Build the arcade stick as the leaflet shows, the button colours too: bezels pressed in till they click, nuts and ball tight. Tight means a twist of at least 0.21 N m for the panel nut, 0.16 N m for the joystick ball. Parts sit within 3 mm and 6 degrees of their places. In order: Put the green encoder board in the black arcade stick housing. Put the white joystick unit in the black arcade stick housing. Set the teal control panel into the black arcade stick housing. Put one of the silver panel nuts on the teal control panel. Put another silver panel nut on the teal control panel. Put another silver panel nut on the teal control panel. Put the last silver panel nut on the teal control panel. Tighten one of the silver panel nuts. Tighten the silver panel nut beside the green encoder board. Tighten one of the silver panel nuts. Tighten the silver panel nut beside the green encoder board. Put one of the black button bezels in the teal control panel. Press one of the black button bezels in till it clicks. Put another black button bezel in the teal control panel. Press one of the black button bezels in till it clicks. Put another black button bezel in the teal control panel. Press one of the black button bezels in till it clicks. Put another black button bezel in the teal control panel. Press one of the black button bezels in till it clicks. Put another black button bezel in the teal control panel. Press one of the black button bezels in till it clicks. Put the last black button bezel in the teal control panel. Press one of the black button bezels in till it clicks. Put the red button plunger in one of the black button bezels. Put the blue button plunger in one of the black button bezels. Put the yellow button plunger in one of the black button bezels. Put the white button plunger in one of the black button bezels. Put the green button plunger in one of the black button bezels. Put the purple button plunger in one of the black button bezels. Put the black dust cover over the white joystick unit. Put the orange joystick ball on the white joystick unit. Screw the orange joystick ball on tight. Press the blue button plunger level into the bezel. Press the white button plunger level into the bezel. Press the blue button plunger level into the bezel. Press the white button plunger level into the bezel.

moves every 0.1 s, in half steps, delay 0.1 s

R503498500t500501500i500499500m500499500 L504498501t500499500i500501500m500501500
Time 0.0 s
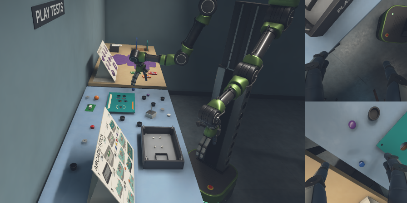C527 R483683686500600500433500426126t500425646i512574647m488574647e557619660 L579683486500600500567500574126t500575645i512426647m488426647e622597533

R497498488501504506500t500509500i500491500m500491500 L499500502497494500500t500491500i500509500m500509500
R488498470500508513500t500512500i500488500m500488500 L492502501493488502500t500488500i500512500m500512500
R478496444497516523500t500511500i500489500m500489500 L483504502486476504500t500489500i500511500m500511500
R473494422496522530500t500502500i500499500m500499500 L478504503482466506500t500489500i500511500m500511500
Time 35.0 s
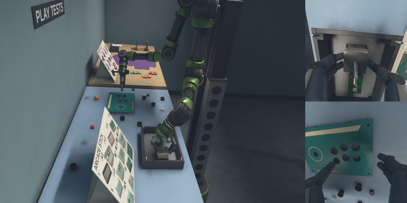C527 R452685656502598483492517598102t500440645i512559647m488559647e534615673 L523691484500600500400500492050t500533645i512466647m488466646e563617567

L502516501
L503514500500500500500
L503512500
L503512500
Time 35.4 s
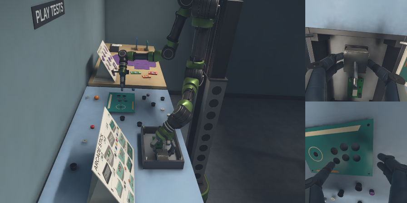C527 R452685656502598483492517598102t500440645i512559647m488559647e534615673 L524693484500600500400500492050t500533645i512466647m488466646e563617566

L502512501
L502512501
L502510501
hold
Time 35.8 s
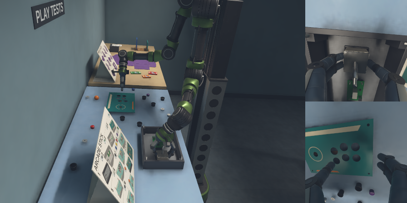C527 R452685656502598483492517598102t500440645i512559647m488559647e534615673 L524696484500600500400500492050t500533645i512466647m488466646e563617566

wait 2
Lt500484496i500515497m500514497
Lt500495499i500505499m500505499
Lt500501500i500499500m500499500
Lt500502500i500498500m500498500
Lt500503500i500497500m500497500
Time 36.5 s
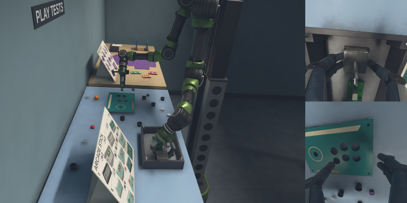C527 R452685656502598483492517598102t500440645i512559647m488559647e534615673 L524696484500600500400500492053t500535645i512465647m488465646e563617566

Li500497500m500497500
Lt500502500
Lt500502500i500499500m500499500
Lt500502500
hold
Lt500502501
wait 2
L500488500t500508500i500492500m500492500
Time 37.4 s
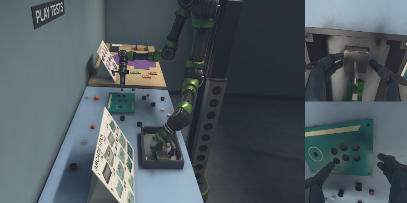C527 R452685656502598483492517598102t500440645i512559647m488559647e534615673 L524696484500600500400500492061t500540646i512462647m488462646e563617566

L502476501t500516500i500483500m500483500
L502460501t500519500i500480500m500480500
L500452503500504500500
L491452518502516501500
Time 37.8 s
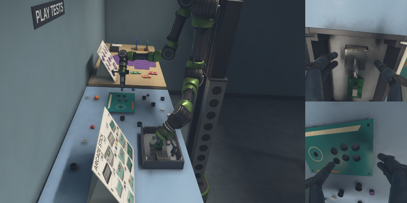C527 R452685656502598483492517598102t500440645i512559647m488559647e534615673 L523692484500600500400500492093t500555646i512446647m488446647e563617566

L480456538503532502500
L469460562503544505500
L459464577505548507500
L454468586505550507500
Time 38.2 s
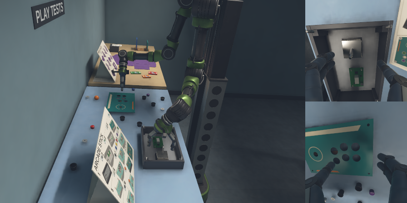C527 R452685656502598483492517598102t500440645i512559647m488559647e534615673 L519684492498600501401498513101t500560646i512441647m488441646e565616570

L453472588505550504500
L452476589505550504500
L450480591506550505500
L450482591506550505500
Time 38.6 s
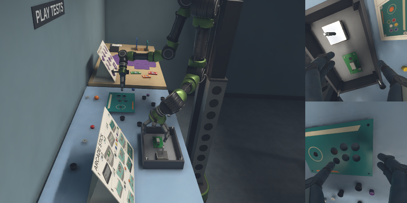C527 R452685656502598483492517598102t500440645i512559647m488559647e534615673 L511680507497600504408496540101t500560646i512441647m488441646e568616573

L450486591506550505500
L450486591505550507500
L450488591505550507500
L450490591505550507500
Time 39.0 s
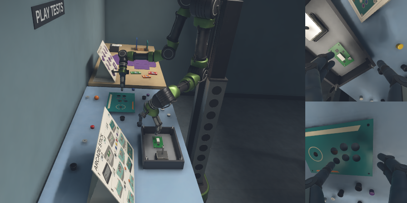C527 R452685656502598483492517598102t500440645i512559647m488559647e534615673 L502678522496600507424492564101t500560646i512441647m488441646e572615573

L450492591506550505500
L449494593506550505500
L449494593506550505500
L449496593506550505500
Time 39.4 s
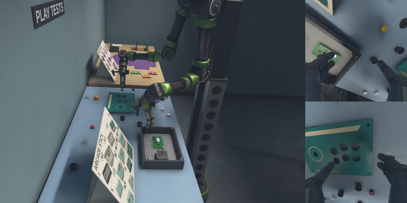C527 R452685656502598483492517598102t500440645i512559647m488559647e534615673 L495677535497599510442490581101t500560646i512441647m488441646e573616571

L449498590505550507500
L449498593506550505500
L448498591508550506500
L449500593506550505500
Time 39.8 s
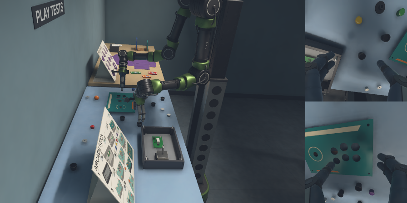C527 R452685656502598483492517598102t500440645i512559647m488559647e534615673 L485677552498599514471486595101t500560646i512441647m488441646e570616564

L448502591506546505500
L449504593505534504500
L449504593503520502500
L449506593
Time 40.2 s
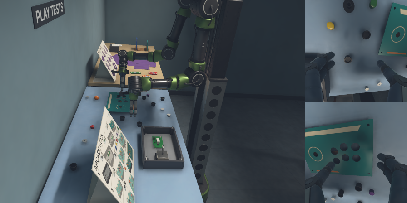C527 R452685656502598483492517598102t500440645i512559647m488559647e534615673 L477678567499599517492483598101t500560646i512441647m488441646e562617561

L449506593
L450508591
L450510591
L449514590
